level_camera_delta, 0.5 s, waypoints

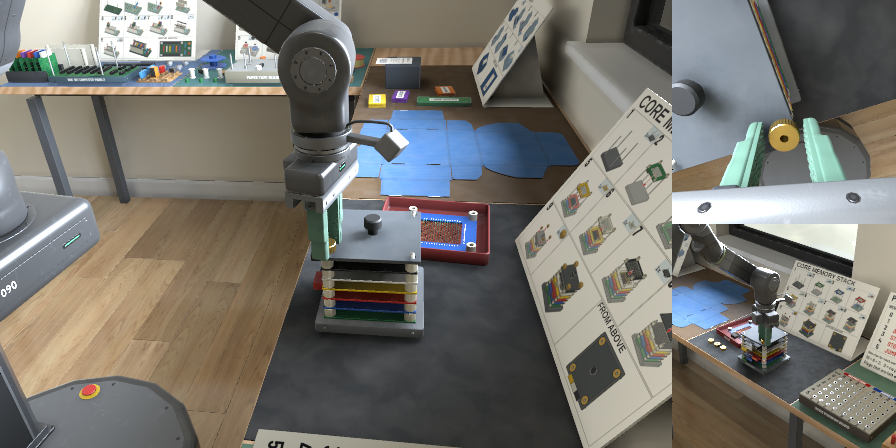R -26 360 575, -1 100 0, -38 0 -92, 31. Base. Camera 1241, -2 50 86, 100 4 0

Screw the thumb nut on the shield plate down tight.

R500500500500581500483 B500500500
